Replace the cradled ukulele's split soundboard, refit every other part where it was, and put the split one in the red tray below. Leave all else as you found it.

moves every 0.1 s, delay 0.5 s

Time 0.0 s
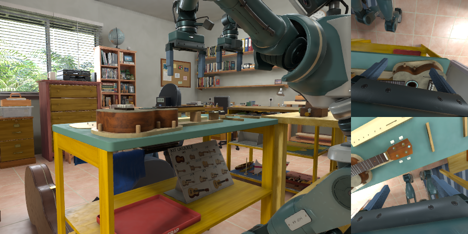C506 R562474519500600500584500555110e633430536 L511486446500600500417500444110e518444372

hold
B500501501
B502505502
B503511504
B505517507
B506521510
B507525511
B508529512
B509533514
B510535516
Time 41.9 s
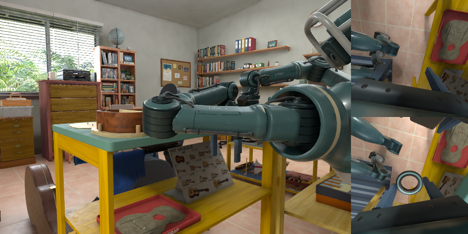C506 R570541472499600500407499537069e642475492 L543552445502600501439501579088e495514390

R500479500e500479500 L500480500e500479500
R500479500e500479500 L500479500e500479500
R500479500e500480500 L500479500e500479500
R500480500e500480500 L500480500e500480500
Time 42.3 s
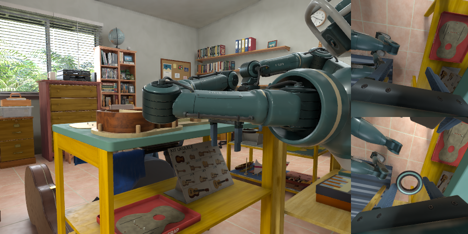C506 R570532472499600500407500537069e642466492 L543544445502600501439501579088e495505390

R500480500e500480500 L500481500e500480500
R500480500e500480500 L500480500e500480501
R500480500e500480500 L500479500e500480501
R500480500e500480500 L500480500e500480500
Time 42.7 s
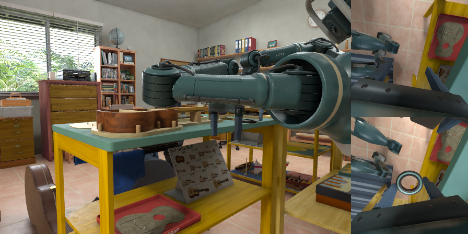C506 R570525472499600500407500537069e642457492 L543536445502600501439501579088e495496390

R500481500e500480500 L500481500e500480500
R500480500e500480500 L500480500e500480500
R500481500e500480500 L500480500e500480500
R500480500e500480500 L500480500e500480500
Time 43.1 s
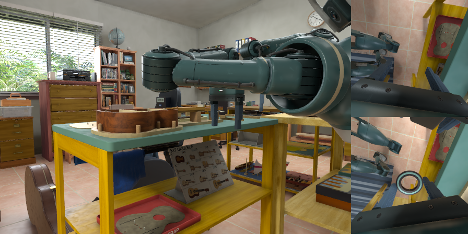C506 R570515472499600500407500537069e642449492 L543526445502600501439501579088e495487390

R500480500e500480500 L500480500e500480500
R500480500e500480500 L500480500e500480500
R500481500e500480501 L500481500e500480500
R500483500e499480501 L500484500e500480499
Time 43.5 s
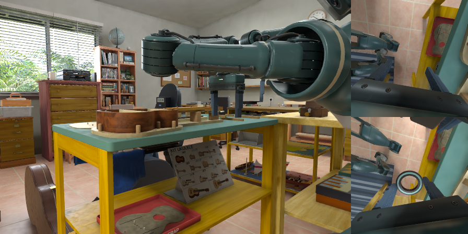C506 R570506472499600500407500537069e642440492 L543517445502600501439501579088e495479390

R500488500e499484501 L500488500e500483499
R500492500e499490500 L500492500e500490500
L500496500
hold
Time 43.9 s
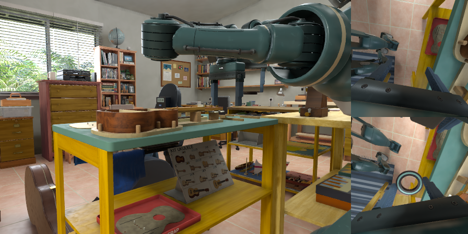C506 R570498472499600500407500537069e642431492 L543509445502600501439501579088e495470390

hold
hold
B501501500
B505505500
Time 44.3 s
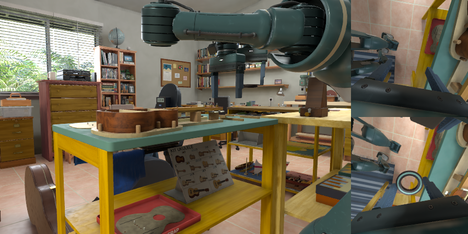C506 R570493472499600500407499537069e642425492 L543504445502600500439501579088e495463389

B512512500
B519519500
B525525499
B530529499
B533532500
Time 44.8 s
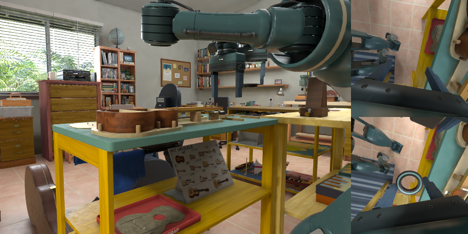C506 R570492473499600500407499537069e641425492 L543503445502600501439501579088e494463389

B535534500
B535534499
B534532499
B530529500
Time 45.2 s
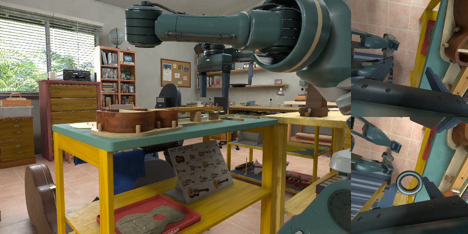C506 R559492477499600500407499538069e632425496 L532503450502600501439500579088e485463393

B526526500
B521521500
B515514499
B507507500
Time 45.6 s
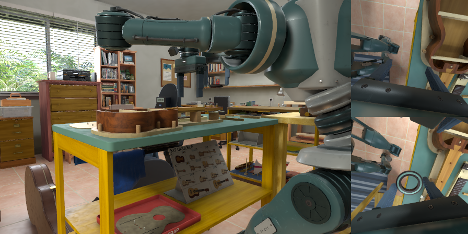C506 R542492484499600500407500538069e613425504 L515503457502600501439501580088e466463402

hold
hold
hold
hold
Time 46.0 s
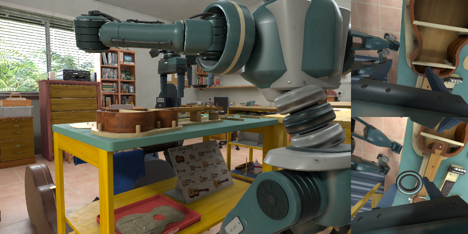C506 R525492491500600500407500538069e598425510 L498503464502600501439501580088e451463408

hold
L498500500
L490500504
L480501509
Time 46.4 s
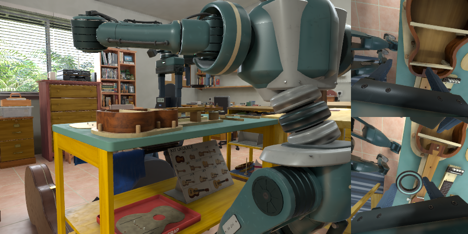C506 R525492491499600500407499538069e596425511 L498503464502600501439501580088e449463409

L466501515
L455501519
L450501521
L449502523
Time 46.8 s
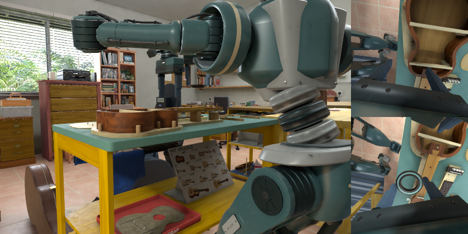C506 R525492492499600500407499538069e596425511 L497503465502600501440500580088e449463409

L448502523500500501500
L449501522
L449501523
L448501523
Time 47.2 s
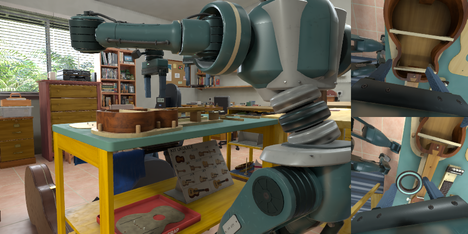C506 R524492492499600500407499538069e596425511 L484503470502600501439501580088e449464405

Re500500500 L449501523e500497521
L449501523e501497525
L448501523e503496528
L449504523500500501500
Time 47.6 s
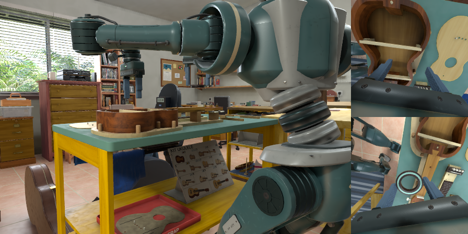C506 R524492492499600500407499538069e596424511 L459504481502600501439501580088e449465407

L453513522
L458524520
L465533516
L473536513
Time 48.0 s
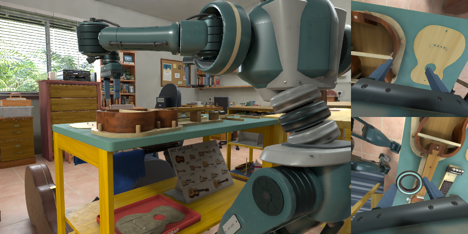C506 R524492492499600500407499538069e596424511 L440505489502600501439501580088e449465416

L482529509
L489519506
L495509504
L499503502
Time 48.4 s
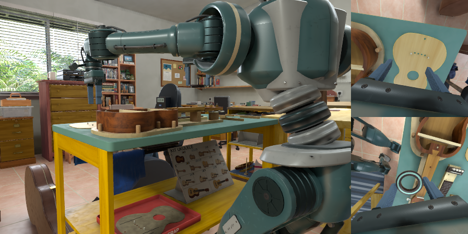C506 R524492492499600500407499538069e596425511 L418512498502600501439501579088e451465430

hold
L500500500
hold
hold
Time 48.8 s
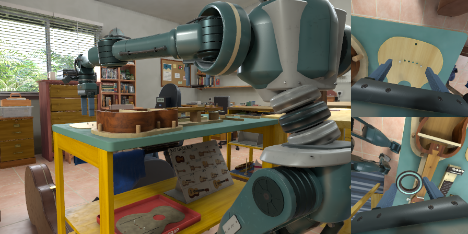C506 R524492492499600500407499538069e596425511 L411523501502600501439500579088e454469440

L501506502
L502512504
L502515505
L502516504500501500500
L501513503
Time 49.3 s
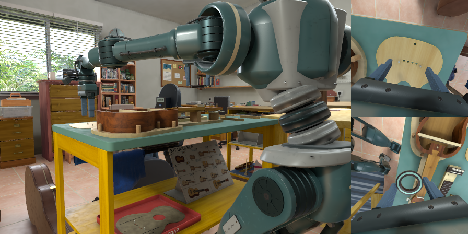C506 R524492492499600500407500538069e596425511 L411523501501600501439500579088e455470441

L500510501
L500506500
L500503500
L500501500
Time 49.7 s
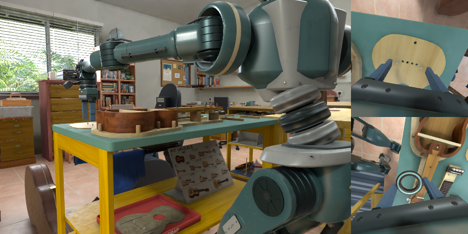C506 R524492492499600500407500538069e596425511 L411528503501600501439500579088e455471442

L500501500500500500479
hold
hold
hold
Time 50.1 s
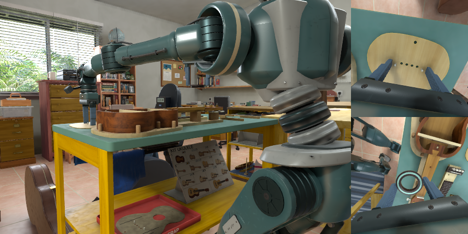C506 R524492492499600500407500538069e596425511 L411532503501600501440500580088e456473443

hold
hold
L500491500500500500490
L500481500
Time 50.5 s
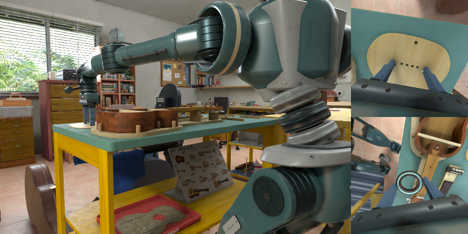C506 R524492492499600500407500538069e596425511 L411532503501600501440500580075e456474443

L500472500
L500469500
L500467500
Re500500501 L500467500e501482502
L502468501
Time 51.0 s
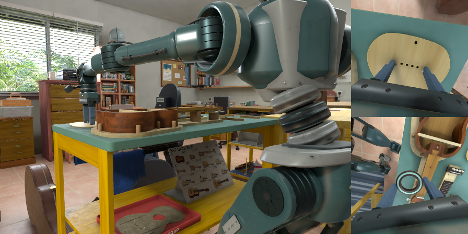C506 R524492492499600500407500538069e596425511 L411530503501600501440500580074e456473443

L506470503
L518478507
L530487512
L540494517
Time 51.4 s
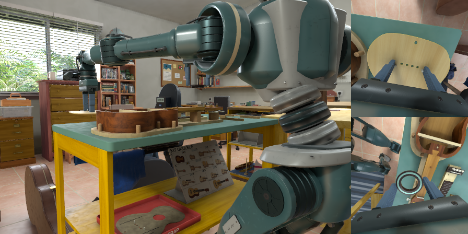C506 R524492492499600500407500538069e596425511 L411517503501600501440500580074e455468443

L546499519
L548501520e501500503
L548501520
L548500520
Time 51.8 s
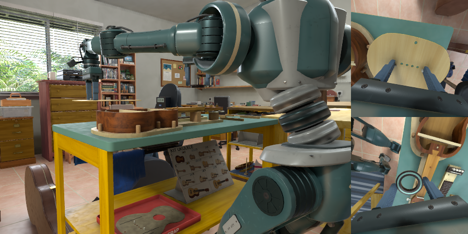C506 R524492492499600500407500538069e596425511 L417506505501600501440500580074e455462443

L548501520
L548500520
L547499520501499500500
L544499519e511497516
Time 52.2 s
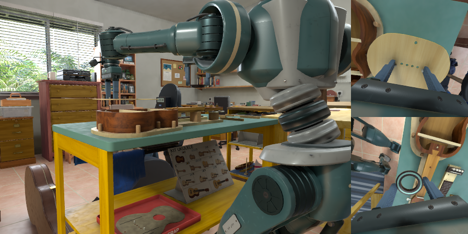C506 R524492492499600500407499538069e596424511 L436505514501600501440500580074e455463442

L539500516
L528499511
L518499508
L508500504
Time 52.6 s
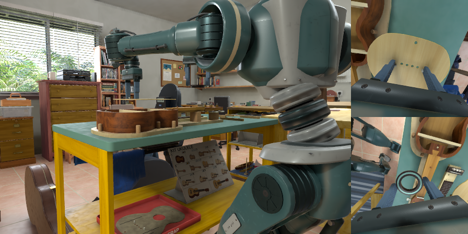C506 R524492492499600500407500538069e596424511 L454505521501600500440500580074e458464448

hold
L500500500
hold
B500500501
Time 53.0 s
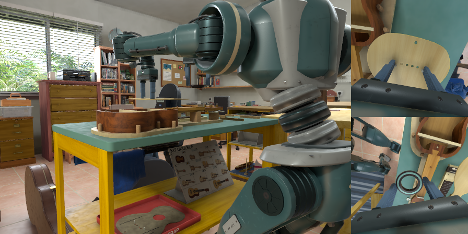C506 R524492492499600500407500538069e596425511 L471505529501600501439500579074e462463454

B500501509
B500503525
B500506542
B500508556
B500509564
B500510567
